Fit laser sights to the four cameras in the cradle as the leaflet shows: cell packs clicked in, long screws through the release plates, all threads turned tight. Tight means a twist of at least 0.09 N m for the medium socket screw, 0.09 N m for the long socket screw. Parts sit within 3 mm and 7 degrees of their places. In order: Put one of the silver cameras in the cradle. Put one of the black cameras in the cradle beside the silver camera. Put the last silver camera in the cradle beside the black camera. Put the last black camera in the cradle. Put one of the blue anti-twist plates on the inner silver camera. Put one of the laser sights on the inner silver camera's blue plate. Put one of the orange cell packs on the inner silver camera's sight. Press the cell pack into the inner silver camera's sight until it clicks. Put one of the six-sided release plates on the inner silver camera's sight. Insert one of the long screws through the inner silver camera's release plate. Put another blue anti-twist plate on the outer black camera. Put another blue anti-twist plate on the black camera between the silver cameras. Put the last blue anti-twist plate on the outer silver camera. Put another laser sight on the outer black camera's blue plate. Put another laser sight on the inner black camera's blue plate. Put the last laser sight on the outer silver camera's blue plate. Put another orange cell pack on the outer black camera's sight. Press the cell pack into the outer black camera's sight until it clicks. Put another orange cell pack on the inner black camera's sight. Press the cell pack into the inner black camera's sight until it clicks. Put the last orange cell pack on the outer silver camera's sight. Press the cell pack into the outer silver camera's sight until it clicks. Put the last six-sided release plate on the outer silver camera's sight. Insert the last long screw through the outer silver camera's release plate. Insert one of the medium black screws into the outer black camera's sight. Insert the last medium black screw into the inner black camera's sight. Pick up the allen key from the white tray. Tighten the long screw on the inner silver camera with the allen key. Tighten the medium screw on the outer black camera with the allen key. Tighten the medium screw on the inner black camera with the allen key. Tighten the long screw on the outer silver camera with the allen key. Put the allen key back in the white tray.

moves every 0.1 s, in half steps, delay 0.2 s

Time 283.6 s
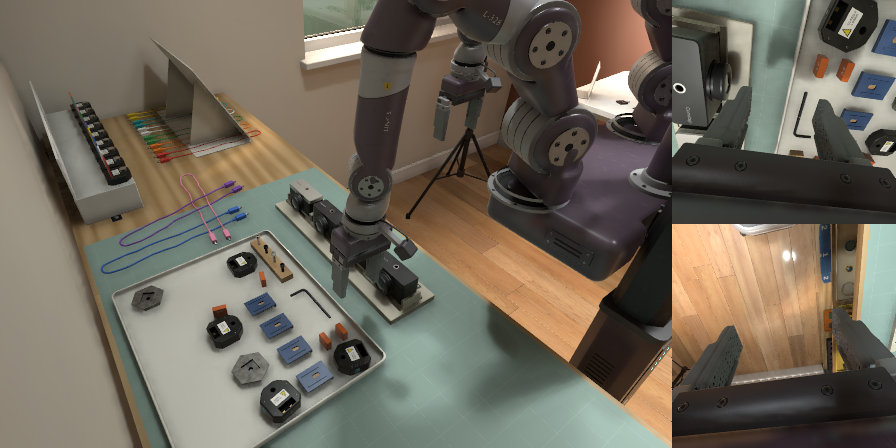C538 R569614480500600501418500442094e618507466 L508643386495600498418495443064e528518390

L433520445503500496500e471538464
L426520438501500496500e473546464
L435516445498498498500
L447518457498498498500
L460522466500500498500
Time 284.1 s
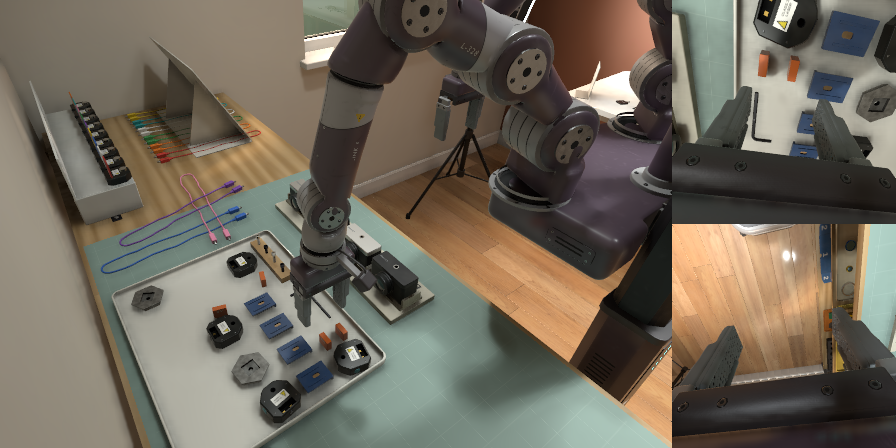C538 R569614480500600501418500442094e618507466 L492648374498600501418499442064e520526380

L475526478
L489530488
L499522496
L502508500
hold
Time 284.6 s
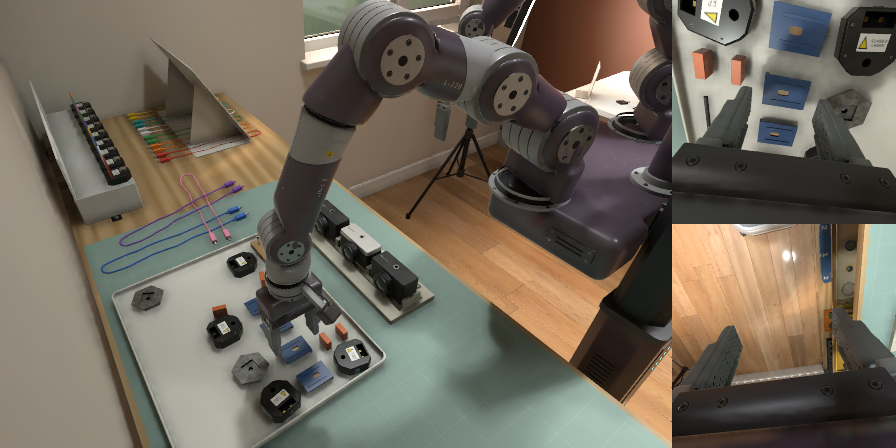C538 R569614480500600501418500442094e618507466 L482655366500600501418501442064e514537376

hold
hold
L500512500
L500524500498498498500
L500526500
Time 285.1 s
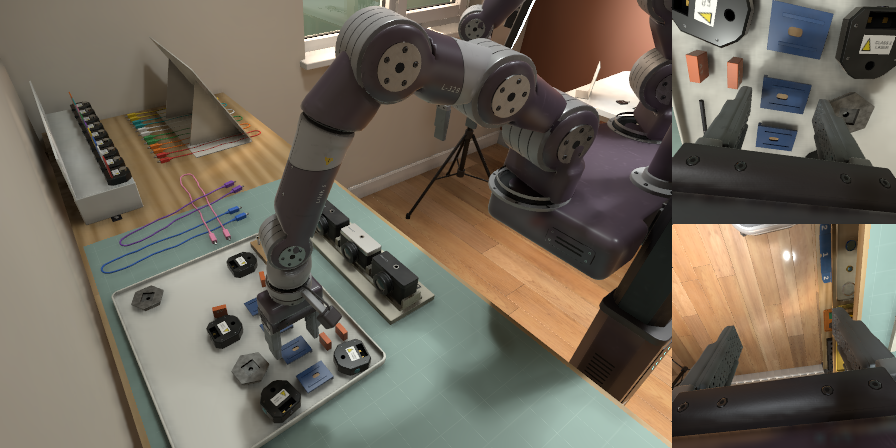C538 R569614480500600501418500442094e618507466 L482656366500600501418500442064e514538376

L502522502
L502510500500500502500
L504500501500500502460
L504496501500500500460
L502498500500500500460
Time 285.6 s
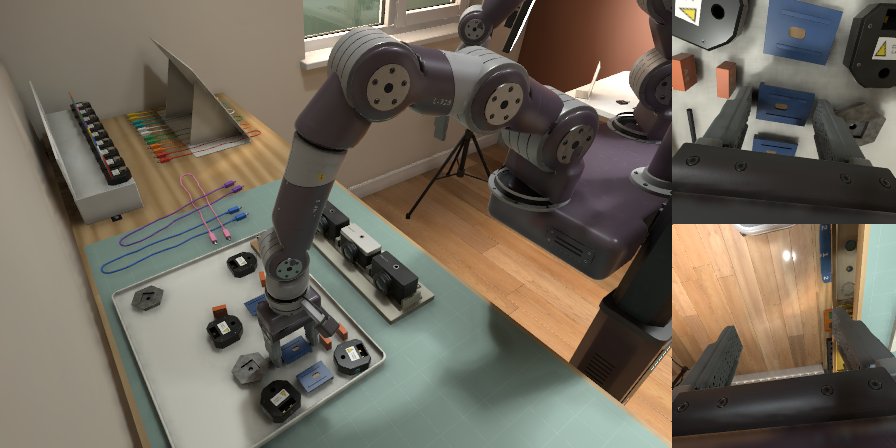C538 R569614480500600501418500442094e618507466 L482662366501600500419500441064e512543375

L502498500500500500490
L502498500500500500490
L502498500500500500490
L502494500
L504476503
L505456507
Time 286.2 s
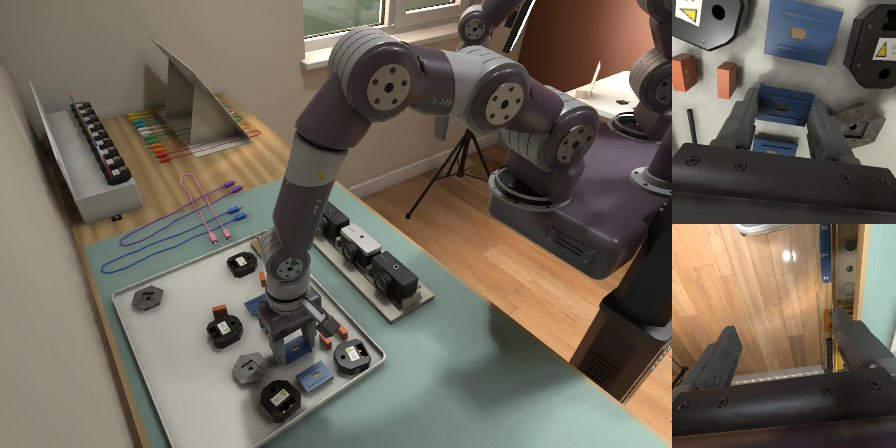C538 R569614480500600501418500442094e618507466 L482662366501600500419501441050e512543375

L513450522
L525456542
L534464561
L542470578
L548472591
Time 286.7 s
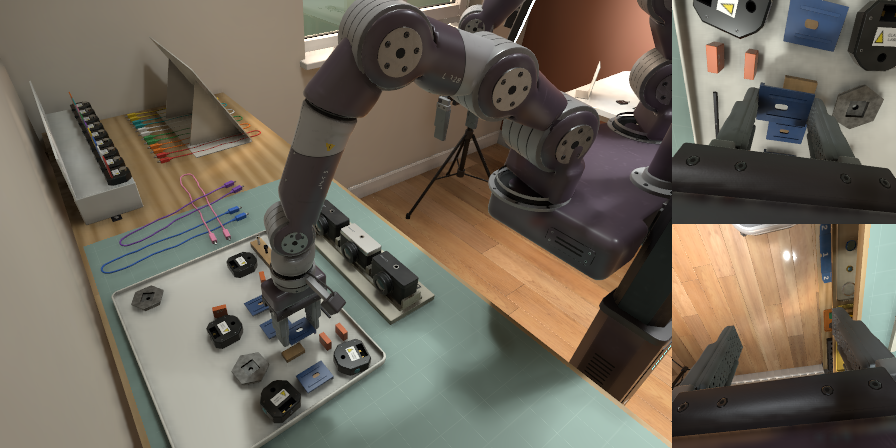C538 R569614480500600501418500442094e618507466 L485653371500600500419500441050e515533380

L553472600502500500500
L557472602
L555470602
L553470600
L554472596
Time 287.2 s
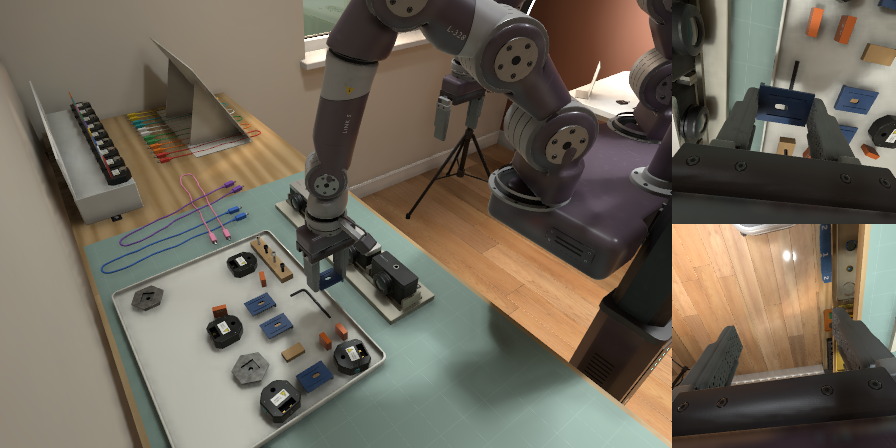C538 R569614480500600501418500442094e618507466 L498645396500600499419499441050e521522397

L547476583
L539482570
L531498557
L525514542
L513524524
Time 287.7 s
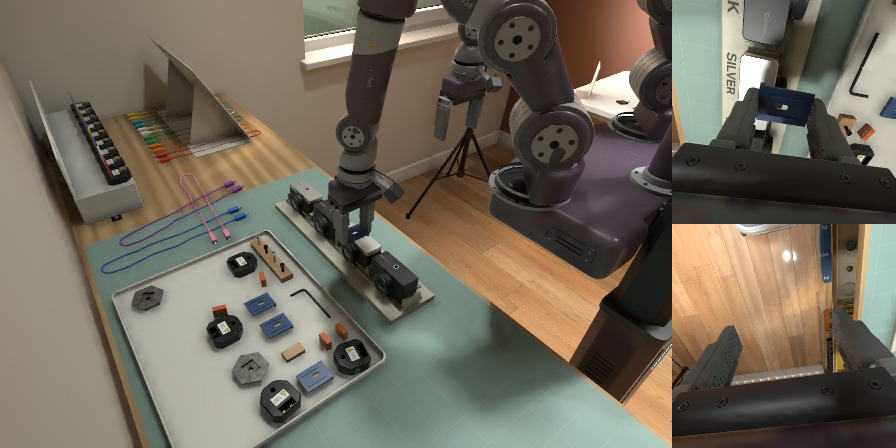C538 R569614480500600501418500442094e618507466 L511639419500600499419499441050e530514414

L505528509
L504516503
hold
L504498499
hold
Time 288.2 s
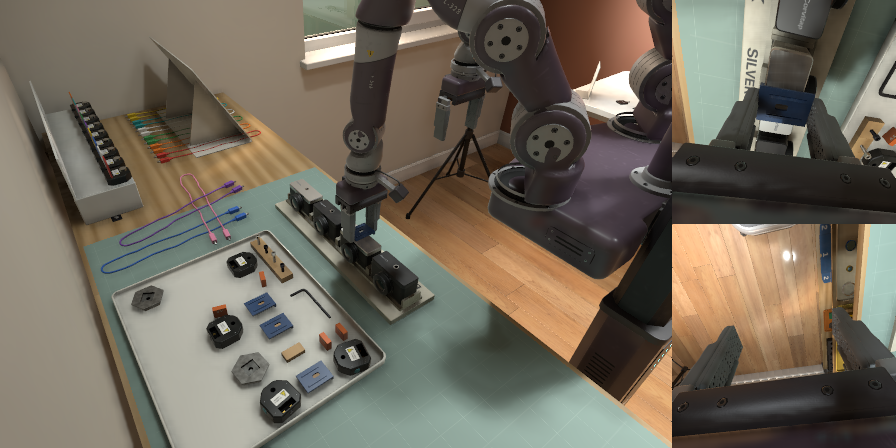C538 R569614480500600501418500442094e618507466 L514644426500600500419500441050e527519420

hold
L502502500500502500500
L504506503500504500500
L506512503
L504514501
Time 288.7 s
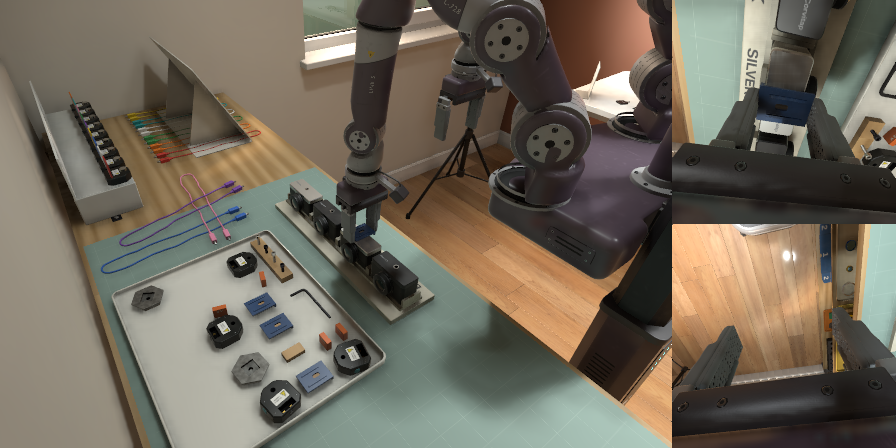C538 R569614480500600500418500442094e618507466 L514645425500600500419500442050e527519420

L502510498
L500506498
hold
hold
hold
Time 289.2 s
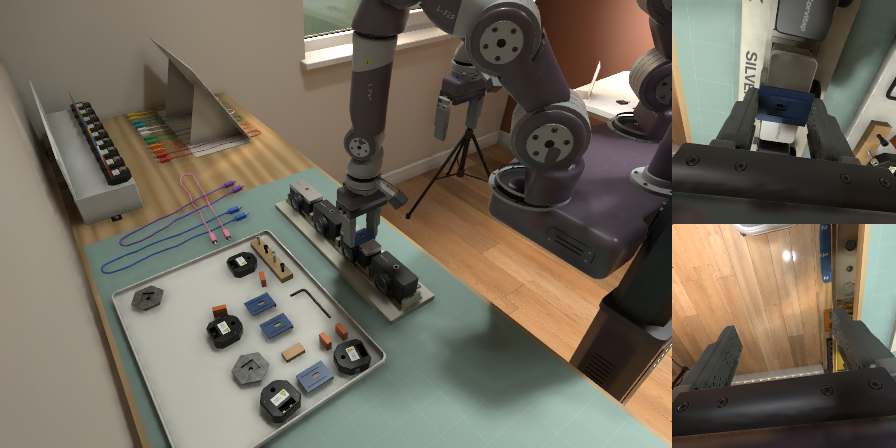C538 R569614480500600501418500442094e618507466 L514648426501600500418500443050e525522421

L502498498
hold
L502498498500500500511
hold
hold
hold
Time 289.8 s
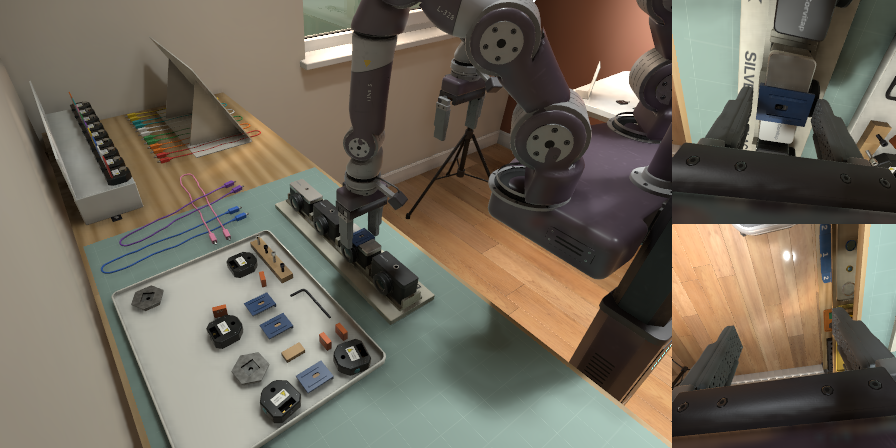C538 R569614480500600501418500442094e618507466 L514648425501600500418500443061e525522421

L502494500
L500476500
L497460496
L484460484
L466468471
L449486459
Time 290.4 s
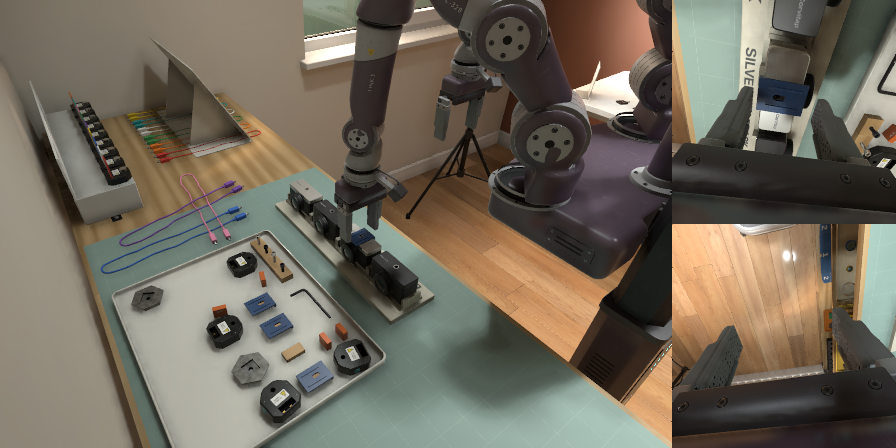C538 R569614480500600500418500442094e618507466 L513642425501600500418500443061e528518419

L436504447500500500509
L424512437
L414512432
L411512428
L413514428
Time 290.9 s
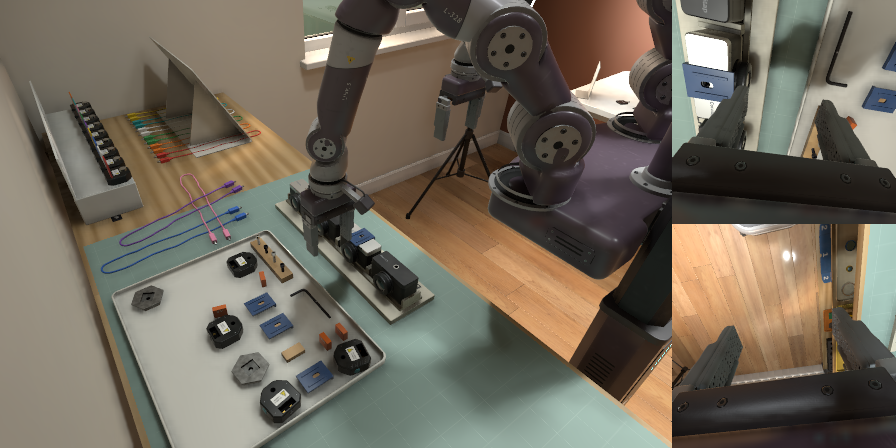C538 R569614480500600500418500442094e618507466 L495641411501600501418502443070e523519408

L411514428
L411514428497498504500
L411514428
L415514430
L424512437
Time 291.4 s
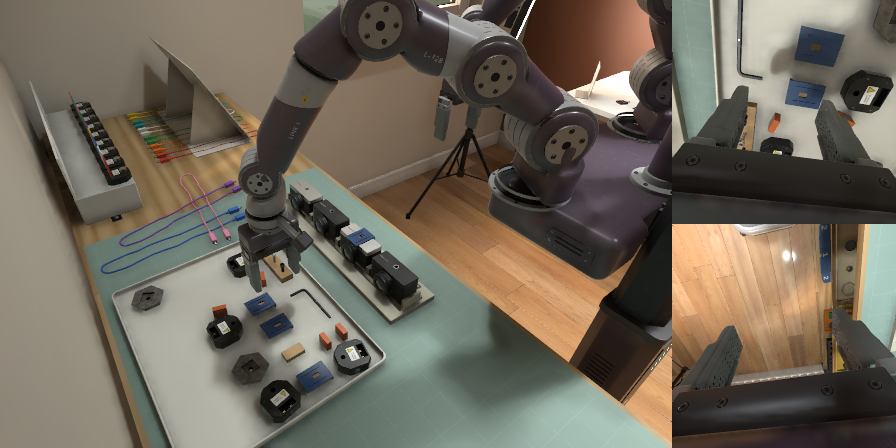C538 R569614480500600500418500442094e618507466 L470645392501600500418501442070e513532395

L436510449500498502500
L451516461
L464524471
L480530485
L493528495
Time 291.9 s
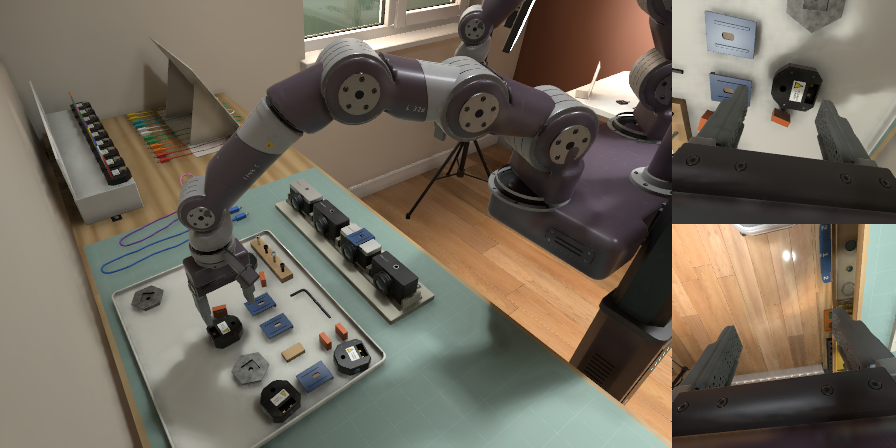C538 R569614480500600500418500442094e618507466 L451650378501600501419501442070e506549386

L500516498
hold
hold
hold
L504516503
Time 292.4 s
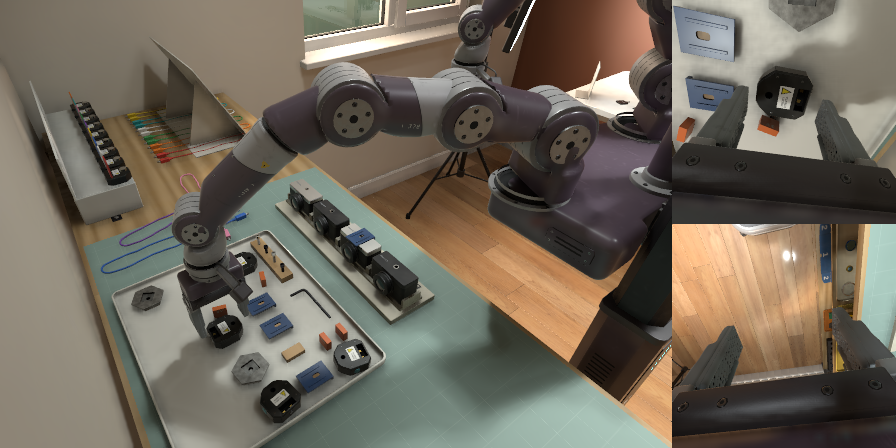C538 R569614480500600500418500442094e618507466 L449655376500600500419500442070e505556385

L504532503
L504534503
L502528500
L502516500
L504502501500500502460
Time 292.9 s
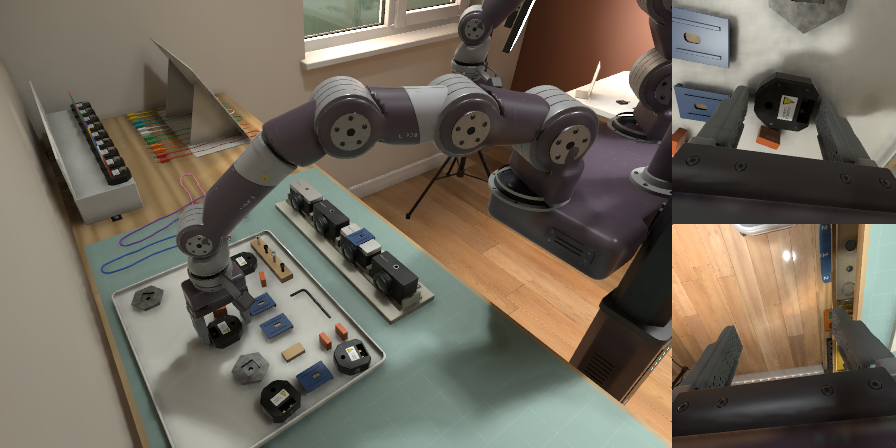C538 R569614480500600501418500442094e618507466 L449661377501600500419501442070e504561385

L504496501500500502460
L502496498500500500460
L502498498500500500490
L502498500500500500490
L504498501500500500490
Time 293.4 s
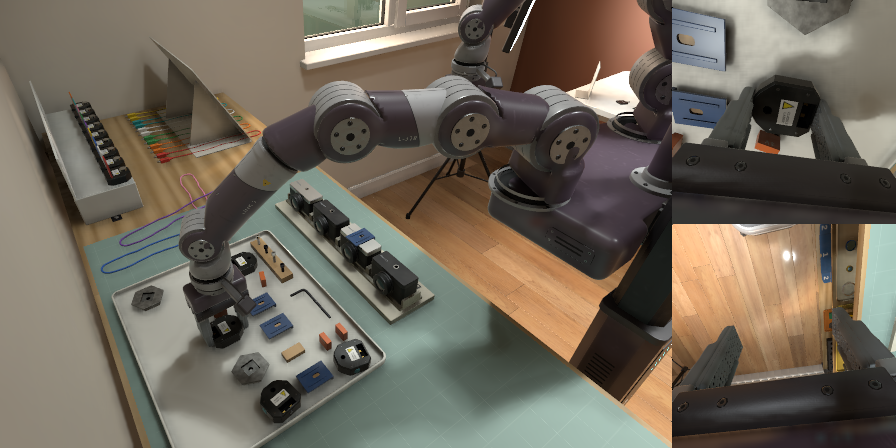C538 R569614480500600500418500442094e618507466 L449663377500600500419500442058e504562385

L504494501
L504476501
L506454501
L517444510
L531444522
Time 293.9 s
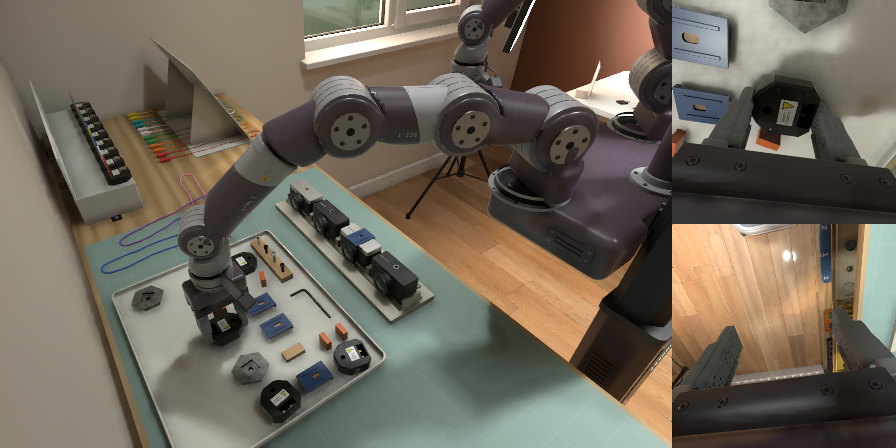C538 R569614480500600501418500442094e618507466 L450660377500600500419500442058e504561385

L546456534
L562470547
L577476559
L588476566
L594474569500502498500
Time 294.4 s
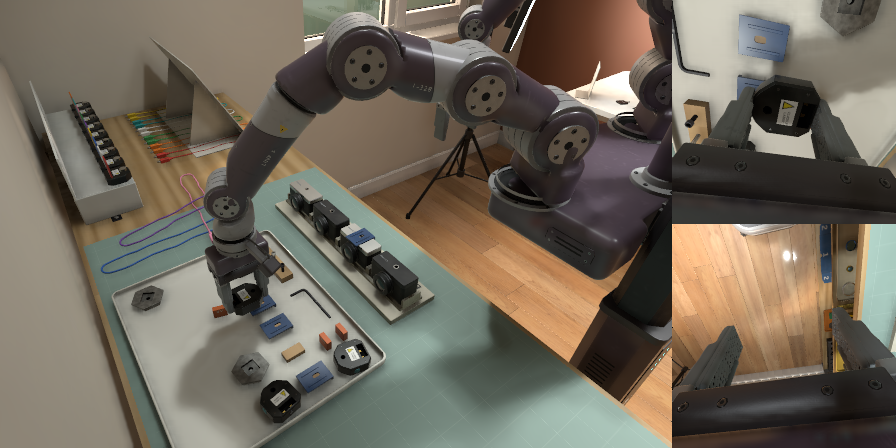C538 R569614480500600501418500442094e618507466 L461648386499600500419499441058e508542390

L595474571
Re498502500 L591474571e531446542
L591476571
L593476571
L592476569502502498500
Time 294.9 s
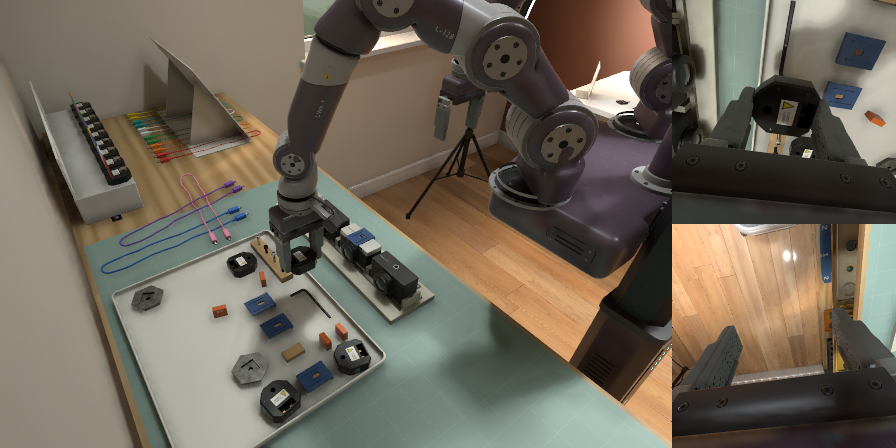C538 R569613480500600501418500442094e618507466 L486642405499600499419499442058e518524401

L581478559
L566484549
L553494539
L540506530
L524518519
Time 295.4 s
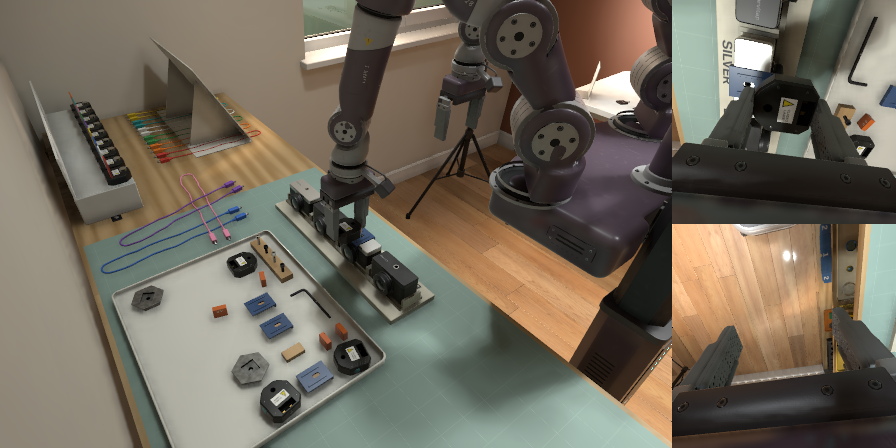C538 R570614480500600501418500442094e618507466 L508637421500600500418500443058e529514413

L511524508
L504514503
L502502500
hold
hold
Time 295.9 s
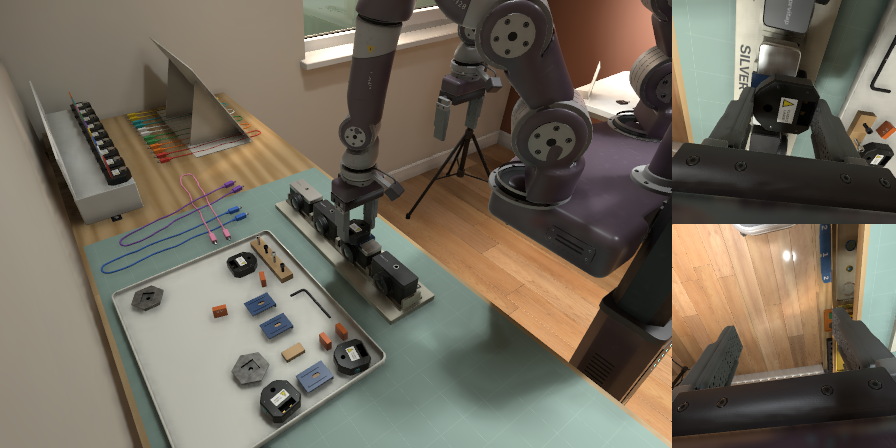C538 R569614480500600501418500442094e618507466 L511642424500600500418500443058e528517418

L504500501
L502504500500502500500
L502508500
L502508498
L504506499
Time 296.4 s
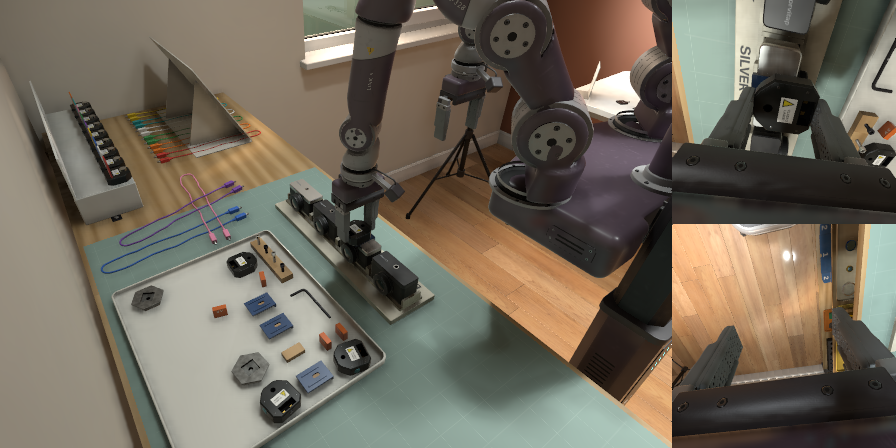C538 R569614480500600500418500442094e618507466 L512643424500600500418500443058e528517418

L504504501
hold
L502500500
hold
hold
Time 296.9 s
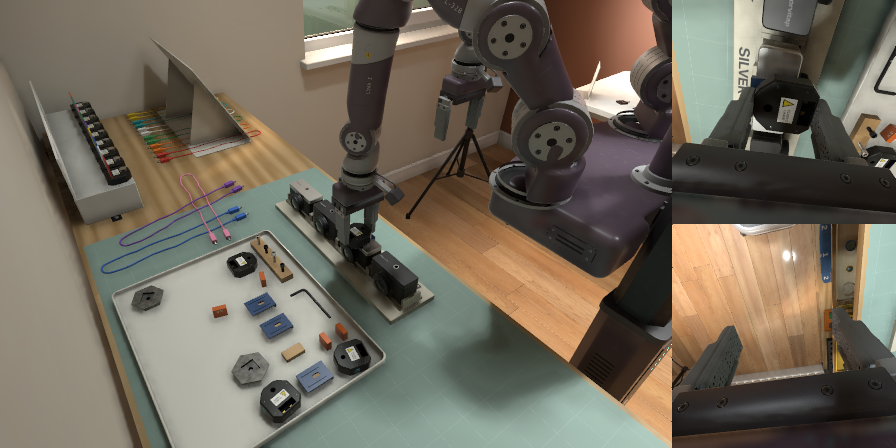C538 R569614480500600501418500442094e618507466 L512644424500600500418500443058e527519418

hold
L502498500
hold
L502498500500500500510
hold
hold
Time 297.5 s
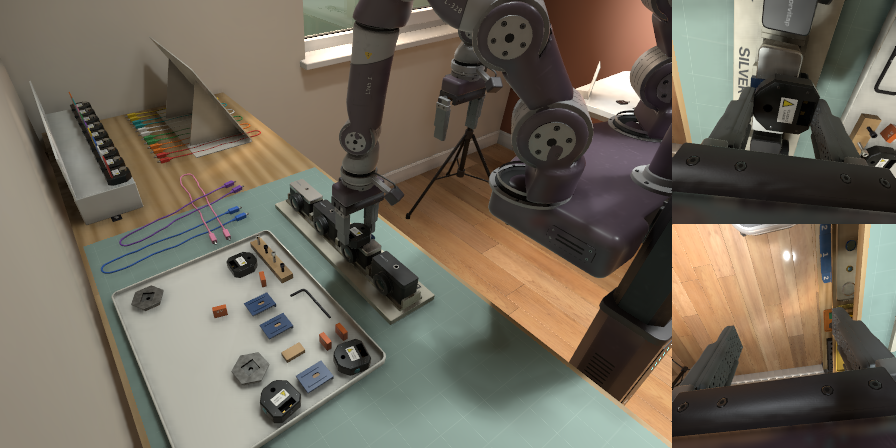C538 R569614480500600501418500442094e618507466 L512644424500600500418500443058e527519418

hold
L502494498
L502474498
L500454498
L491444495500502500500
L475448491500504500500
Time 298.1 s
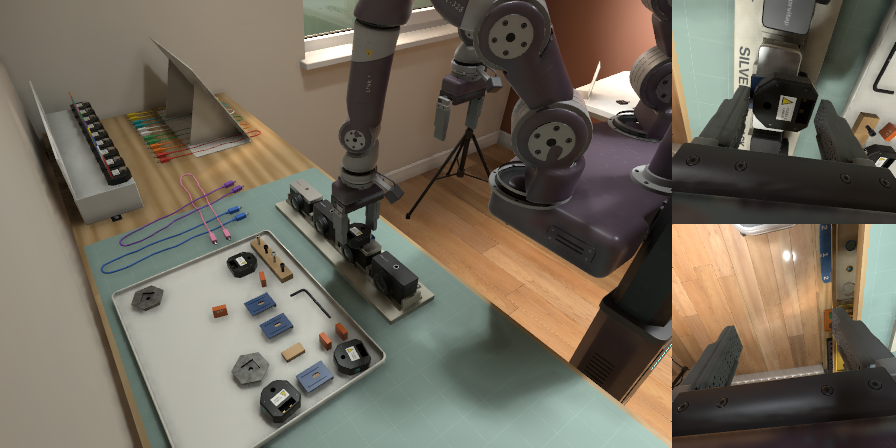C538 R569614480500600500418500442094e618507466 L512642424500600500418500443068e528517418

L454476484500508500500
L434502479500512500460
L415522472500514500460
L400530466500516502471
L394532464500518502500
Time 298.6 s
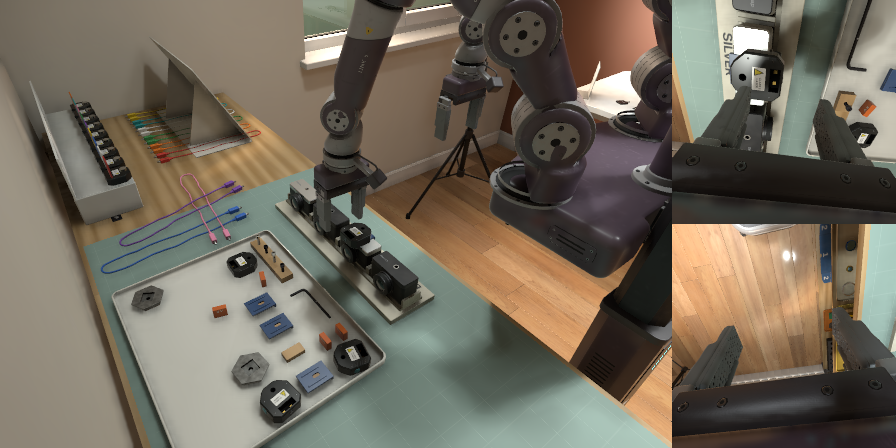C538 R570614480500600500418500442094e618507466 L502633421501600501414501449051e530513413

L394532464500518502500
L407530467500516502500
L419528473499514504500
L438538480499510504500
L457546486500506502500
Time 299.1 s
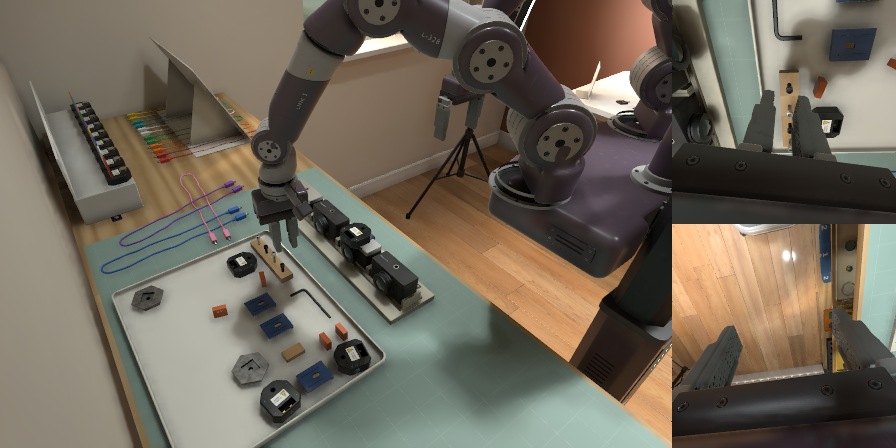C538 R569614480500600501418500442094e618507466 L473642412501600501407502463022e514529407

L479544491
L494534497
L502518500
L504504501500502502500
hold
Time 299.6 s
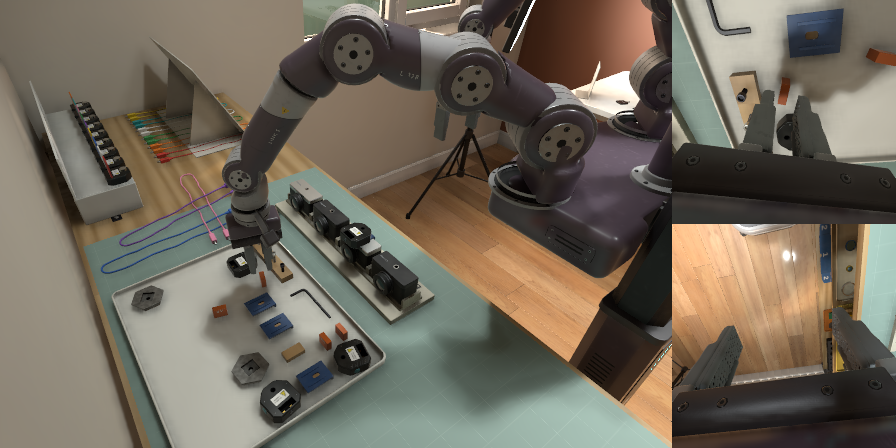C538 R569614480500600501418500442094e618507466 L462653409501600501405501468022e507543404

hold
L502512500500498500500
L502526500
L502526500498498502500
L502520498
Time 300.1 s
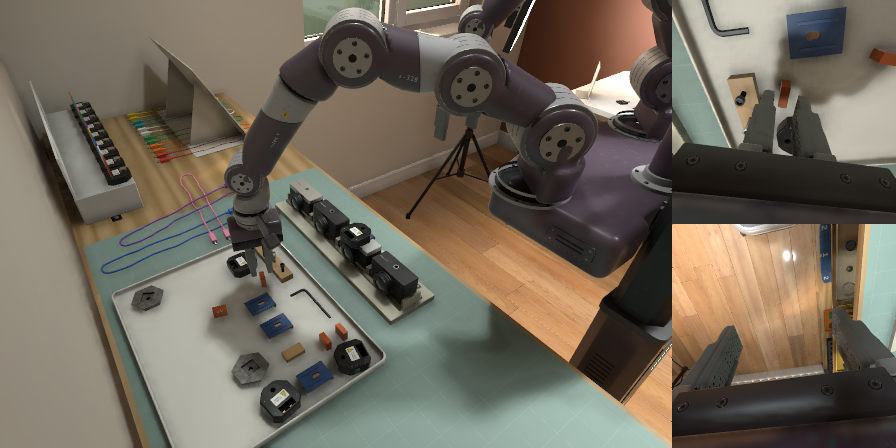C538 R569614480500600501418500442094e618507466 L463655409500600501405501468022e507545405

L504510499
L502502500500500500478
hold
hold
hold
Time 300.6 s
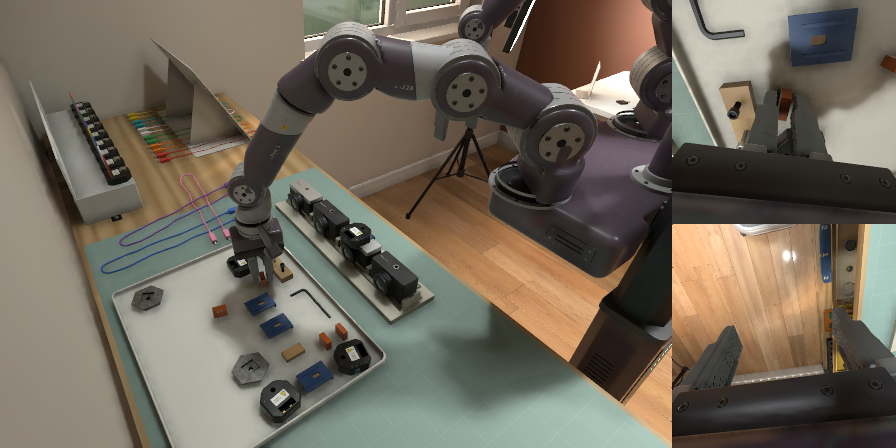C538 R569614480500600501418500442094e618507466 L462660409500600500405500467009e506549405

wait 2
L502494498
L502476498
L506454501
L518440504500498500500
L531436508500496500500
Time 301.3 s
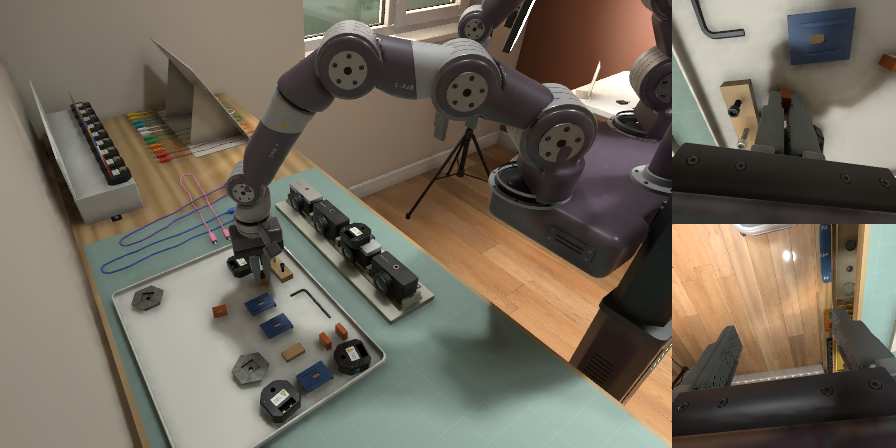C538 R569614480500600500418500442094e618507466 L462658409500600500405500467009e506547405

L551444513500492498500
L568454517500488498500
L586456524500484498500
L599452527500482498500
L603452528500482498500
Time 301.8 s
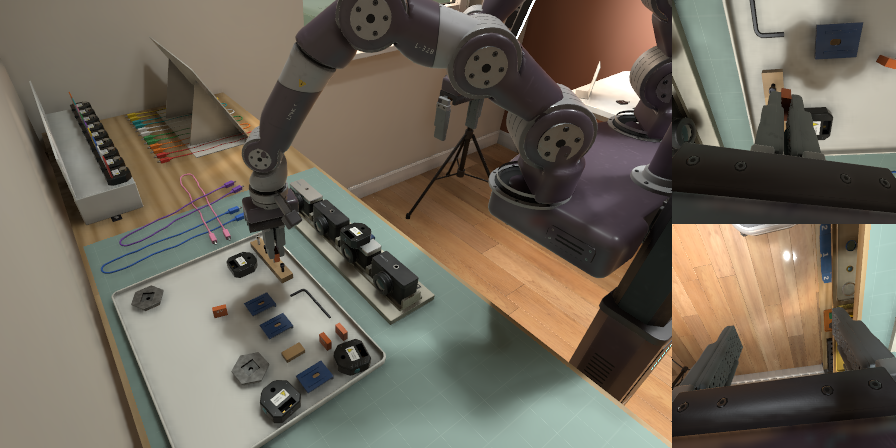C538 R569614480500600501418500442094e618507466 L473644412499600500408499462009e514530407

L601454526500484498500
L588460522500486498500
L570472517500488498500
L556492516500490498500
L545510512500492498500
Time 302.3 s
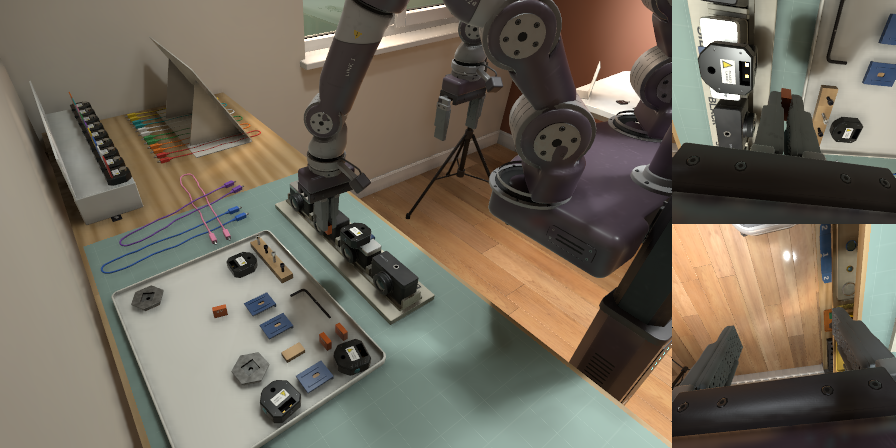C538 R570614480500600500418500442094e618507466 L498632418499600500415499448009e530513411

L527522508
L512524504
L504516501
hold
hold
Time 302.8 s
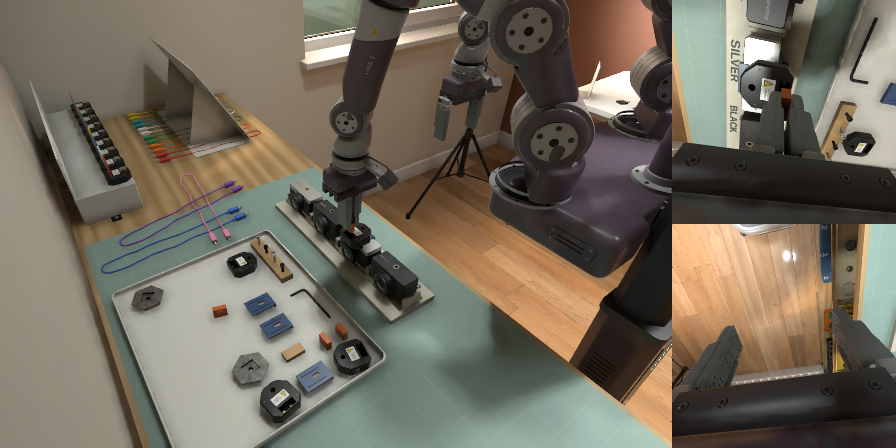C538 R569614480500600501418500442094e618507466 L508635421500600499418500443009e532513414

hold
L504500499502500500500
L506504499
L504508501
L504510501500502500500
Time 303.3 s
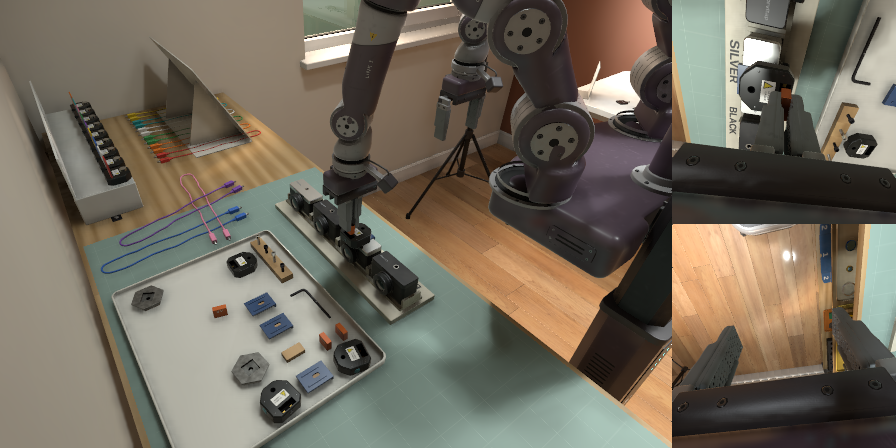C538 R569614480500600500418500442094e618507466 L508636421500600500418500443009e531513414

L504508501
L502504498
hold
L502500500
hold
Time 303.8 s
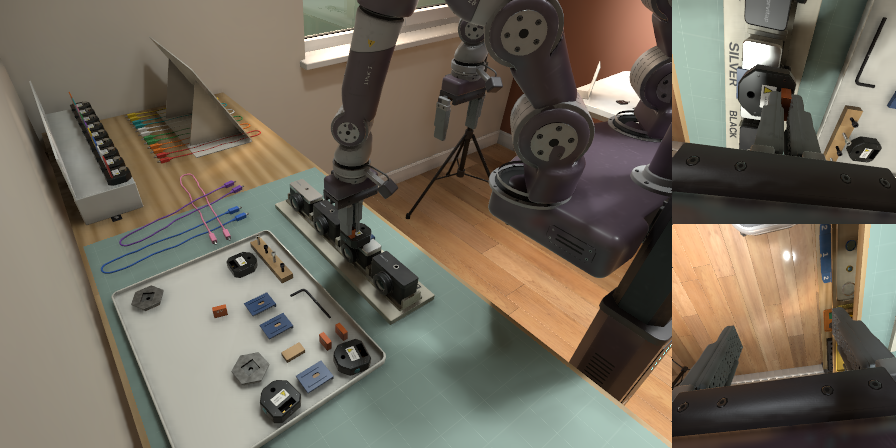C538 R569614480500600500418500442094e618507466 L508638421500600500418500443009e530515414

hold
L502498500500500500529
hold
hold
hold
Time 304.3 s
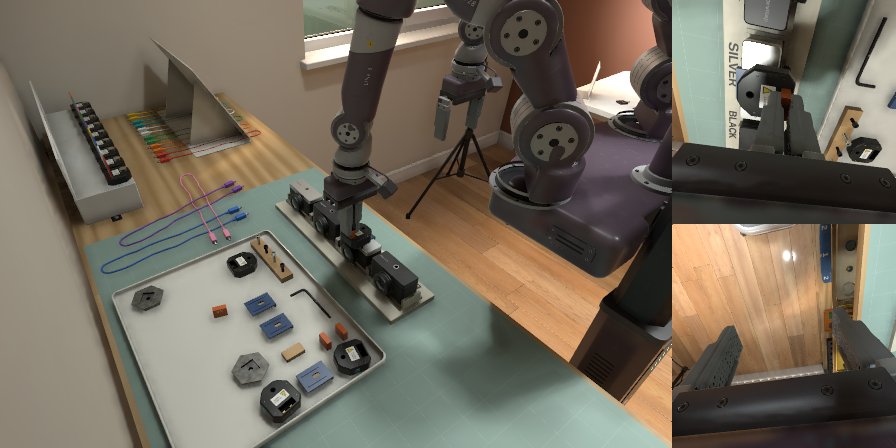C538 R569614480500600501418500442094e618507466 L508639421500600500418500443017e530515414

L504494499
L504482499
L504472499500500502500
L506476501493500509500
L509484505488498517500
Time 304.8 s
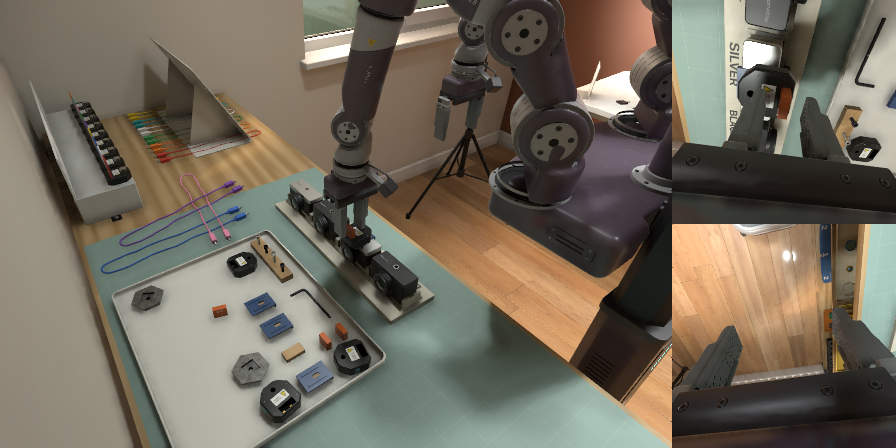C538 R569614480500600500418500442094e618507466 L508637421500600500418500443038e531514414

L513492508485498522500
L513496508482500526500
Re500498500 L513498508480500528500e571522515
Re498496500 L515498506480498528500e560524518
L511500506482498526500
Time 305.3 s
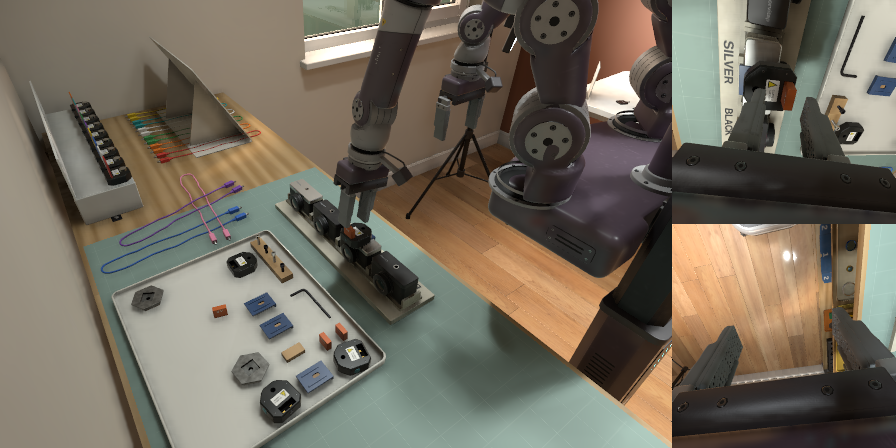C538 R569614480500600500418500442094e618507466 L510634422484598489419480444038e543513418

L508508503487498520500
L506516501492498511500
L504510501497500504500
L504502501
hold
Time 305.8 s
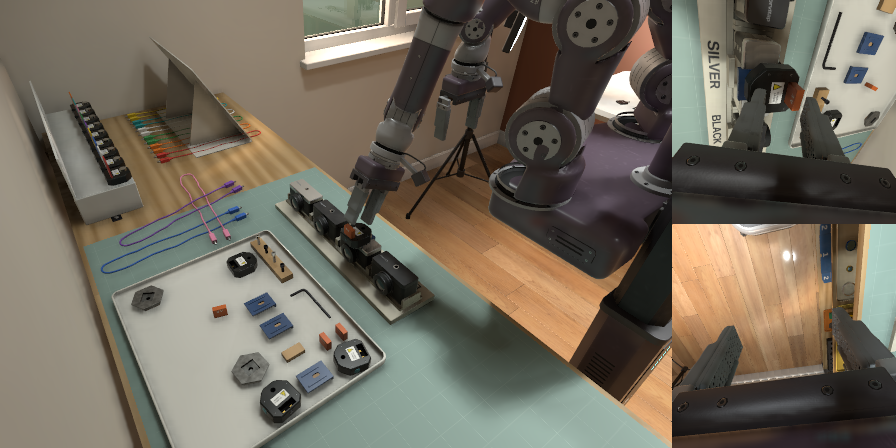C538 R569614480500600501418500442094e618507466 L512636424464590475427456448038e554520421

hold
L500504498
L501510496500498500500
L501510496
L500508498500500498500
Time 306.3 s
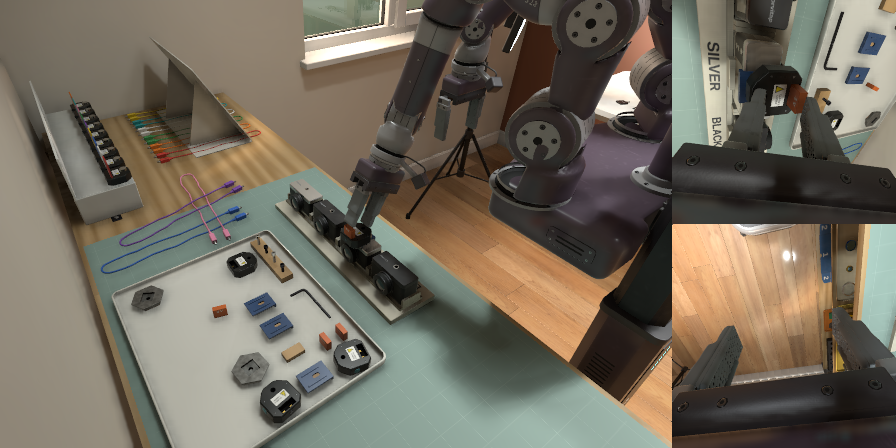C538 R569614480500600501418500442094e618507466 L512637424464590475427456448038e554521422

L500508498503500496500
L500512498505500493500
L498516498507500491500
L498518498508500489500
L498520498508500489500
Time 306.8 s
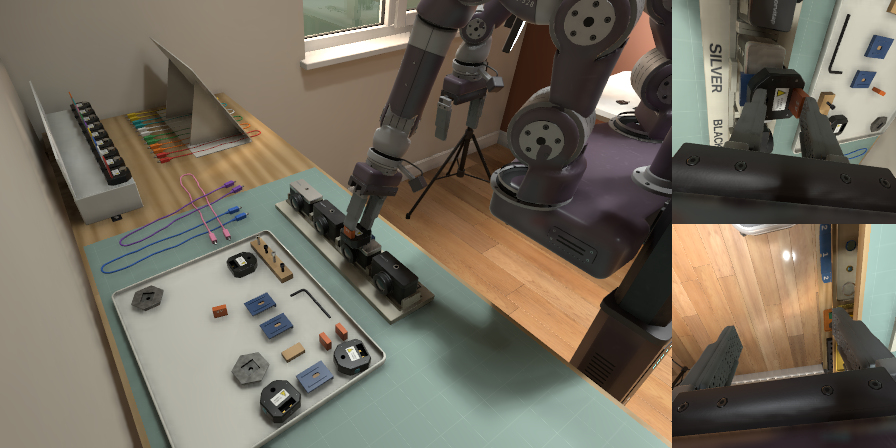C538 R570613480500600501418500442094e618506466 L512638423468592478425461446037e551521422

L498522498508500489500
L500524498508500489500
L500524498508500489500
L500524498505498491500
L500522498505498493500
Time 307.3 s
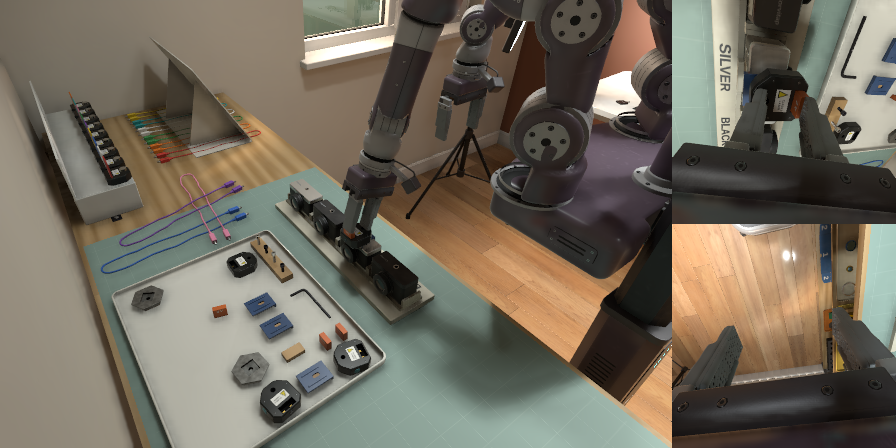C538 R570613480500600501418500442094e617507466 L511639423478596485421473444036e545519420

L500522498505500495500
L500522498503500496500
hold
hold
L502510498
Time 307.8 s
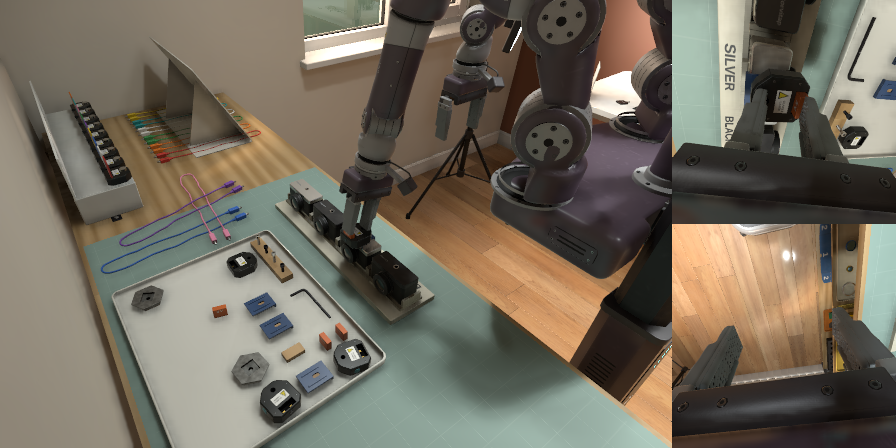C538 R570613480500600501418500442094e618507466 L511640423482598489420479443036e541518420

L502496500
L502472500
L502448498500500498497
L497444490500504498500
L489456478500508498500
L475484458499514496500
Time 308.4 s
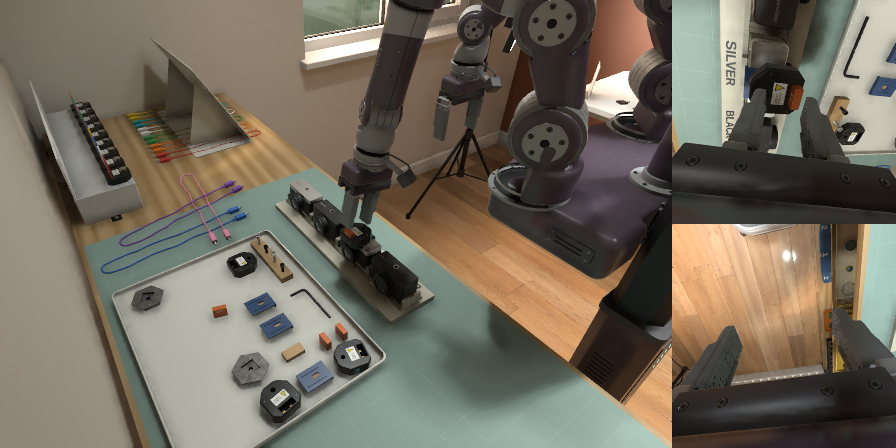C538 R569614480500600501418500442094e618507466 L511634423484598489420480443035e542512419

L462508440499522494533
L446524422499530492500
L436530407499536492500
L433532398499538492500
L431530396499538492500
